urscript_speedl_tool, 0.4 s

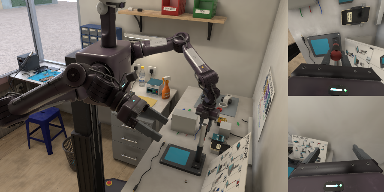R 59 377 531, 85 42 -30, -24 -19 -95, 110. L 345 693 986, -2 100 -6, 81 -2 -59, 31. Base. Camera 904, 1 46 89, 100 -3 0

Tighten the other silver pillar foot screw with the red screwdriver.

speedl(in_tool([0.000, 0.001, 0.001, 0.00, 0.00, 0.00]), a=5) # right
rq_move(0) # right
speedl(in_tool([0.000, 0.001, 0.000, 0.01, -0.01, 2.00]), a=5) # left
rq_move(205) # left
set_base([0.000, 0.000, 0.000])
